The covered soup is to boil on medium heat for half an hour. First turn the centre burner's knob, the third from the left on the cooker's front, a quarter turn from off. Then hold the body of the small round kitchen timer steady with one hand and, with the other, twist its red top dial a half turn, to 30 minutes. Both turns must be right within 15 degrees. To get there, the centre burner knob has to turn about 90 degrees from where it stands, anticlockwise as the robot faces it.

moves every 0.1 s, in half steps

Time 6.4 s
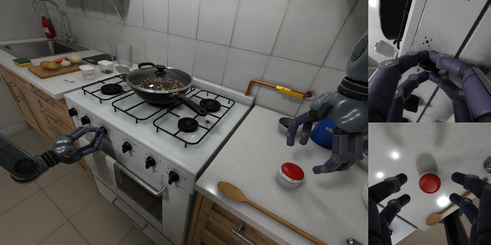C536 R590581334500600500519500402079t522451676i522549676m478549676r478451676e551512235 L413630399558500582534591476000t522506676i522491676m478491675r478506676e310544357

L500500500459500440500t500498499i500504499m500503499r500496499
L500500500452500433500i500504498
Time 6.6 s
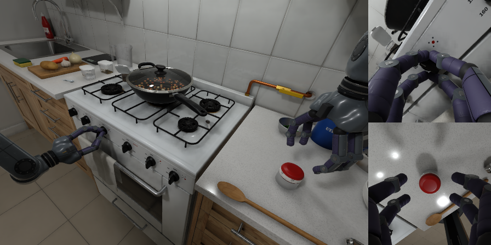C536 R591581334500600500519500402079t522451676i522549676m478549676r478451676e551512235 L413630399558500582554575462000t522507676i522492676m478490676r478506676e310544357

L499500501449500430500m500504498r500497498
L499500501449500427500i500503498
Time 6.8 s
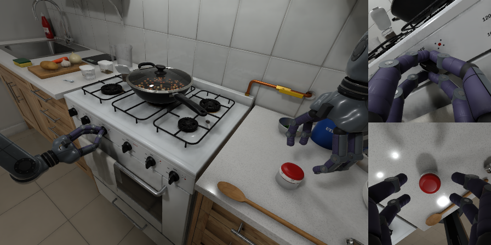C536 R591581333500600500519500402079t522451676i522549676m478549676r478451676e551512235 L413630399558500582571550450000t522507676i522492676m478490676r478506676e309544357

L500500500448498425500t500497498m500504498e503500503
L500500500448498425500
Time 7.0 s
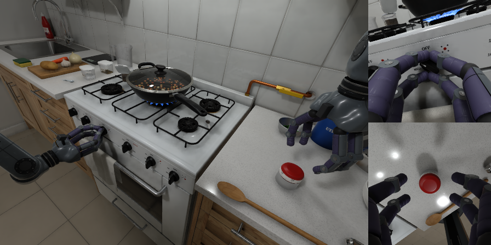C536 R590581334500600500519500402079t522451676i522549676m478549676r478451676e551512235 L413630399557500582581518444000t522507676i522492675m478490676r478506675e310544357

L500500500449500427500
L500500500453500434500
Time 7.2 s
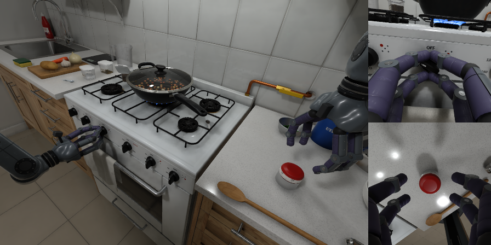C536 R591581334500600500519500402079t522451676i522549676m478549676r478451676e551512235 L413630400557500582581486443000t522507676i522492675m478490676r478506675e310544357

L499500499457500441500t500497499i500502499r500498499
L499500499466500450500t500498499
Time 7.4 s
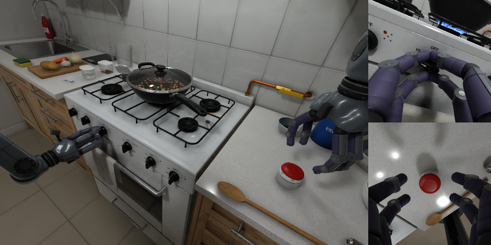C536 R590581334500600500519500402079t522451676i522549676m478549676r478451676e551512235 L413630399558500582575461447000t522507676i522492675m478490676r478506675e309544356

L500500500475500463500
L500500500486500480500
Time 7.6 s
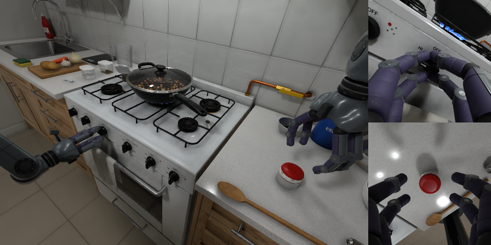C536 R591581334500600500519500402079t522451676i522549676m478549676r478451676e551512235 L413630400558500582571451450000t522508676i522492675m478490676r478506675e309544356

Lm500503499
hold
L500500500499500499500
hold
Li500501499r500498499
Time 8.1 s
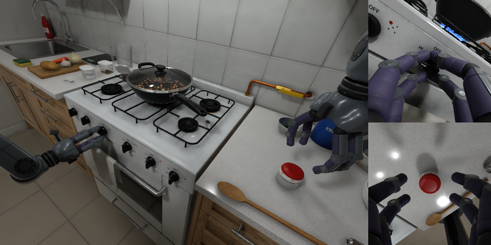C536 R590581334500600500519500402079t522451676i522549676m478549676r478451676e551512235 L413630400558500582570448451000t522508676i522492675m478490676r478506675e309544356

R500502500 L499500499500500500500
R500514500 L497500497504500507500
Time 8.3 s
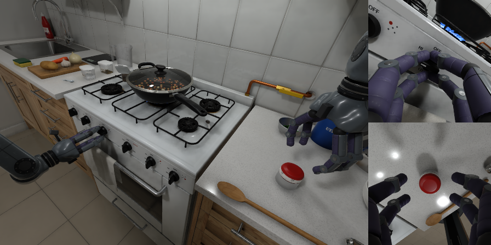C536 R591581334500600500519500402079t522451676i522549676m478549676r478451676e551512235 L413630399558500582570449451000t522508676i522491675m478490676r478506675e309544356

R500530500499498499500 L494500494510500513500m500503498
R501546499 L490500487512500516500
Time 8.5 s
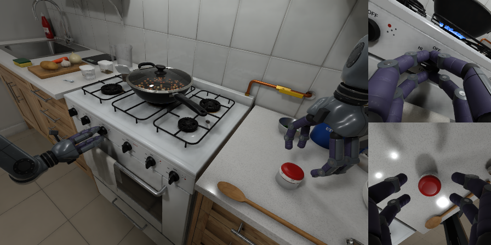C536 R591585334500600500520500402079t522451676i522549676m478549676r478451676e551513235 L413630399558500582573455448000t522507675i522491675m478490675r478506675e309544356

R500556500 L486500480514500520500t500499499m500502499r500498499
R500554500 L481500471515500522500t500506500i500496500m500496500r500505500e494492497
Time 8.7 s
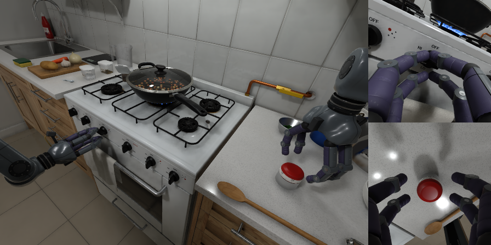C536 R591590334500600499520499402079t522451676i522549676m478549676r478451676e551515236 L411630397558500582576462447000t522507675i522491675m478490675r478506675e308544355

R500546500t500504500i500496500m500496500r500504500 L475500466517500523500t500518501i500483501m500484501r500519501
R501532499t500512500i500488500m500488500r500512500 L474498464515500522500t500525501i500476501m500477501r500526501
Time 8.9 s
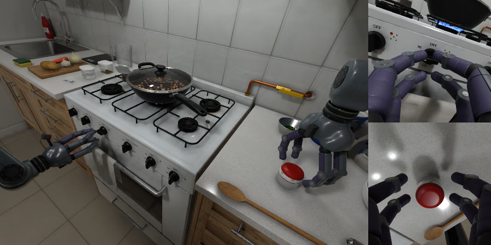C536 R591595334500600500520499402078t522452676i522549676m478549676r478451676e551517236 L409630393558500582578472445010t522515676i522486675m478485675r478512675e307543355

R500522497t500512500i500488500m500488500r500512500 L475500466512500519500r500522500
R499510499t500511500i500489500m500489500r500511500 L482500476511500514500r500512500
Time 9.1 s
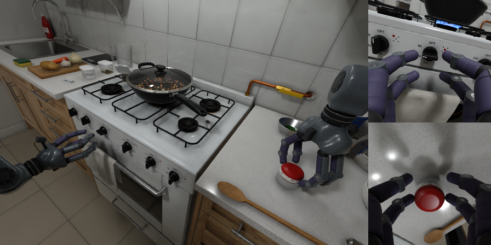C536 R591598333500600500520500402057t522462676i522539676m478539676r478460676e551518236 L405630389557501582581482444045t522532676i522468676m478469676r478531676e306542353

Rt500507498i500489498m500489498r500511498 L489500483508500509500
Rt500516495i500475493m500474493r500526493 L496500493504500504500i500499500r500501500
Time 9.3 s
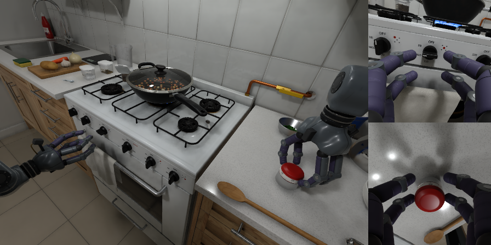C536 R591598333500600500520500402045t522468675i522532675m478538676r478462676e551518236 L405630387558500582581486443048t522533676i522467676m478467676r478533676e305542353

Rt500524491i500464486m500460485r500541485 Lt500499500
Rt500516495i500476491m500465488r500536488 Li500501500m500501500
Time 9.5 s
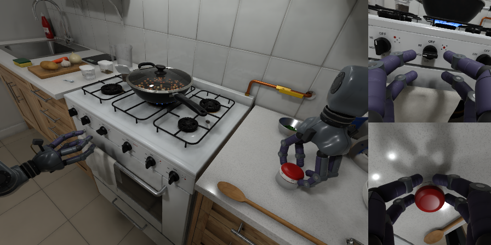C536 R591598333500600500520500402016t522480671i522514669m478537675r478463675e551518236 L405630387557501582581486443048t522533676i522466676m478467676r478533676e305542353

Rt500487505i500519507m500496501r500504501 Lr500499500
Rr500505501
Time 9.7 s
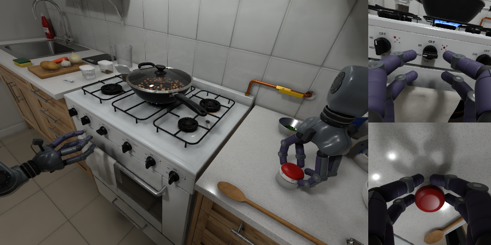C536 R591598333500600500520500402023t522476673i522518672m478538676r478462676e551518236 L405630387557500582581486443046t522533676i522467676m478467676r478533676e305542353

Rm500495500r500506500 Li500501500
Rm500493499r500508499 L503498497t500504500i500496500m500496500r500504500
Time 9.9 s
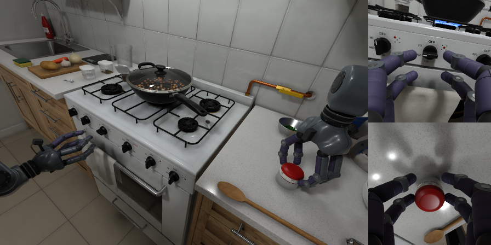C536 R591598333500600500520500402045t522467676i522532676m478538677r478461677e551518236 L405630387557500582581486443046t522533676i522467676m478467676r478533676e305542353

R500498500i500503500m500492499r500509499 L519494485503502500500t500512500i500488500m500488500r500512500
R500492500m500491499r500510499 L537488472507502499500t500516500i500484500m500484500r500516500
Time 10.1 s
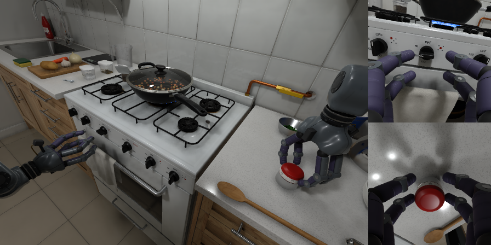C536 R591598333500600500520500402047t522467676i522533676m478538677r478462677e551518236 L406629386558500581581487442055t522537676i522463676m478463676r478537676e306543353

R500486500 L556482460509504497500r500513500
R500478500m500489498r500511498 L567476449509506497500e539536523
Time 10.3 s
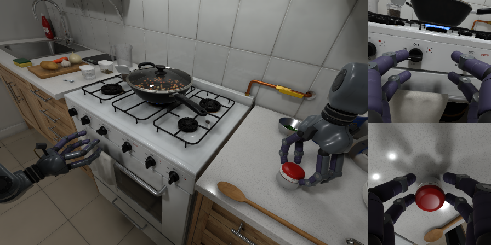C536 R591597333500600500520500402047t522467676i522533676m478538677r478462677e551518236 L412627382559497581580488441075t522548676i522453676m478453676r478547676e309546355

R499474499m500488498r500512498 L578468439511506497500
R499474499r500513497e499486499 L586460434513506496500
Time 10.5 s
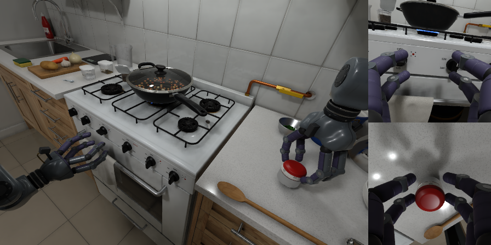C536 R591593333501600500520500402047t522467676i522534676m478538677r478462677e551517235 L423622373561492579578490438078t522549676i522451676m478451676r478549676e314550358

R500476500m500487497e499486501 L588456430513506496500i500499500
R500476500m500486497r500514497 L586454431513508496500
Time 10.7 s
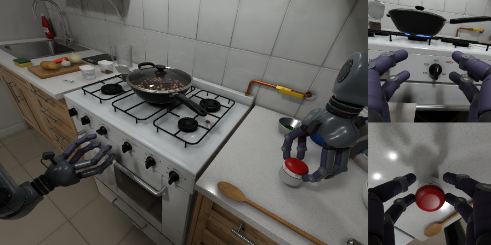C536 R591591333501600500520500402047t522467676i522534676m478538677r478463677e551515235 L433617366563487577577492436079t522549676i522451676m478451676r478549676e319556360

R500476500m500485496r500514496 L585452432511508495500
R499476499m500484496r500515496 L585452432511508495500e565548513
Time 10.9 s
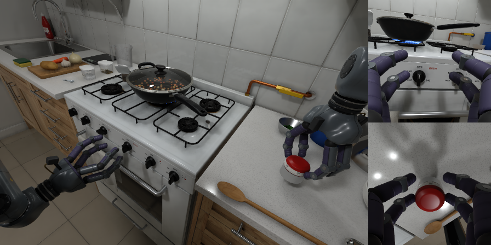C536 R591589333501600500520500402047t522467676i522534676m478538677r478462677e551515235 L442612358564483575575493434079t522549676i522451676m478451676r478549676e325561362

R499476499r500516496 L588452432511508495500e572546514
R499476499m500483496r500517496 L590454435510508496500e573546510
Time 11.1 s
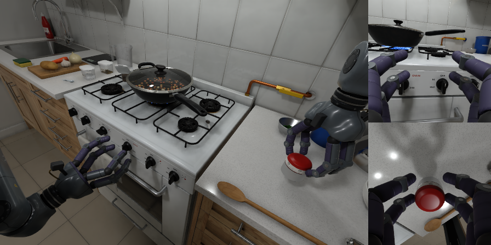C536 R591586333501600500520500402047t522467676i522534676m478538677r478462677e551514235 L452606351566478572573495432079t522549676i522451676m478451676r478549676e333567363

R499476499 L593458438509508497500e576544504
R499476499m500482495r500518495 L593460441509510497500e579540502
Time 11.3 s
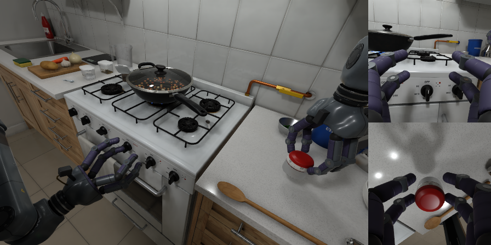C536 R590584333501600500520500402047t522467676i522534676m478538677r478462677e551513235 L460603346567476570572496430079t522549676i522451676m478451676r478549676e342572364

R497478497m500481495r500519495 L596462444507510499500e582536499
R497478497r500520495 L600466445506510500500e585532496
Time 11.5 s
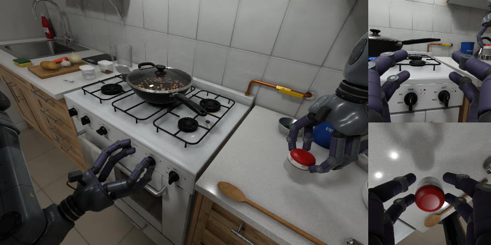C536 R590581333501600500520500402047t522467676i522534676m478537676r478462676e551512234 L473598338569473567569498428079t522549676i522451676m478451676r478549676e351576364

R497476497m500480495 L604470450504510501500e586526495
R496476496500500503500m500479495r500521495 L606474454504510504500e585522493
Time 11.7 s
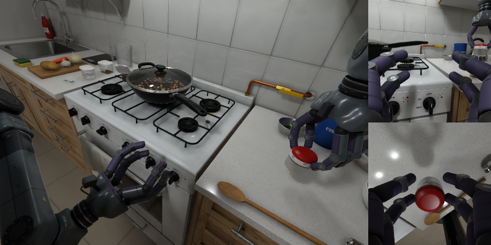C536 R590579332500600500520500402047t522467676i522534676m478537676r478463676e551511234 L485595332572473564567500425079t522549676i522451676m478451676r478549676e361580363

R496478496m500479494r500522494 L608476460503512506500e582516490
R497478494m500478494 L611480463500512506500e582512487
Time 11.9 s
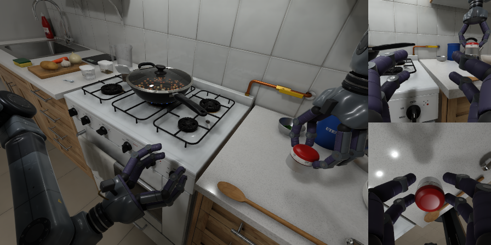C536 R590577332500600500520500402047t522467676i522534676m478537676r478463676e551511233 L497592328575473561564501423079t522549676i522451676m478451676r478549676e371582361

R495478491m500477494r500523494 L612482467498512507500e582506485
R493478490t500504500i500496500m500489497r500512497 L614486468497512508500e578502483
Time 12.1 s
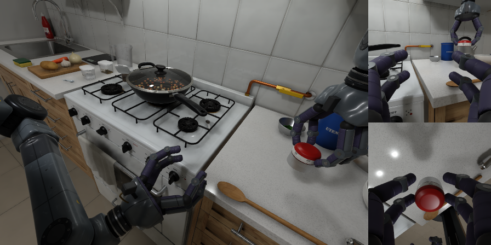C536 R589575331500600500520500402047t522467676i522534676m478537676r478463676e551510232 L507591325577475559562502421079t522549676i522451676m478451676r478549676e380583359

R493480490t500505500i500495500m500496499r500504499 L614488474496512510500e577498482
R490484490i500495500m500498499r500502499 L615490478494512511500e574494482
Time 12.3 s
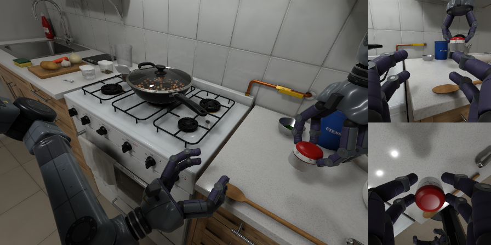C536 R588573330500600500520500402040t522471676i522530676m478538676r478462676e551510231 L523589321580479556558503418079t522549676i522451676m478451676r478549676e389583357

R490488490t500505498i500491497m500487497r500513497 L618490484494512511500e573488480
R490490490t500515494i500476491m500471491r500529491 L619490488491512511500e571486479
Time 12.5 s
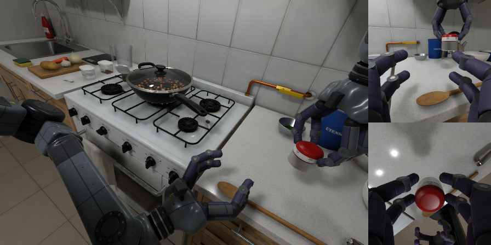C536 R587572329500600500520500402031t522474675i522524674m478538676r478462676e551509230 L536588319583483553555503416079t522549676i522451676m478451676r478549676e398583354

R493494490t500525489i500464483m500455483r500545483 L619492494488512511500e568482479
R495496491t500523490i500468484m500452480r500548480 L617494501488512511500e567478477
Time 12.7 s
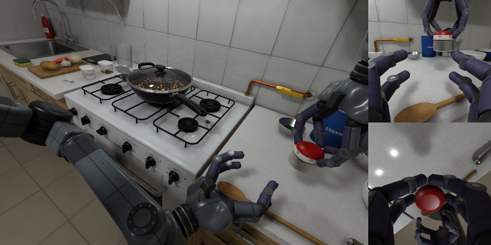C536 R587571328500600500520500402001t522487670i522507667m478537676r478463676e551509228 L546587318585487551552502415079t522549676i522451676m478451676r478549676e406581351

Rt500509496i500487494m500457483r500544483 L614494509488512511500e564474477
Rt500483507i500525510m500490500r500510500 L610496516488510511500e560472479
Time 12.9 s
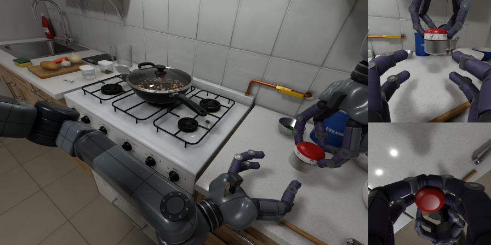C536 R587571327500600500520500402000t522489669i522504666m478537676r478463676e551509228 L562587319587493548548500412079t522549676i522451676m478451676r478549676e413579348

Rt500482507i500525510m500488500r500512500 L596498524491508511500e551472481
Rm500486500r500514500 L577500528494506508500t500496500i500504500m500504500r500496500e540474484
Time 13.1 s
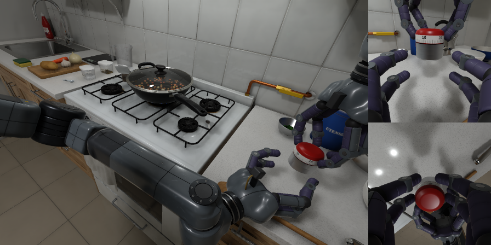C536 R587571327500600500520500402030t522474675i522523675m478538677r478462677e551509228 L572586321588497547547500411079t522549676i522451676m478451676r478549676e420576345

Rm500483499r500516499 L556500529497504506500t500488500i500512500m500512500r500488500e528478489
Rt500499501i500502501m500482497r500518497 L538500528499502504500t500488500i500512500m500512500r500488500e520484495
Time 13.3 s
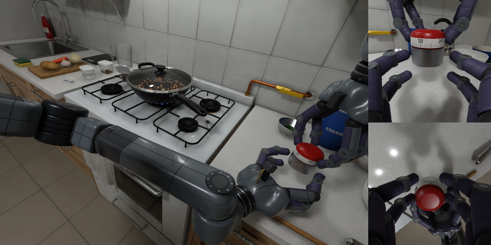C536 R587571327500600500520500402036t522472676i522527675m478538678r478462678e551509228 L577586323589498546546500411070t522544676i522455676m478455676r478545676e423573343

Rm500480496r500520496 L519502520t500488500i500512500m500512500r500488500
Rt500501500m500478495r500522495 Lt500487500i500499500m500513500r500488500
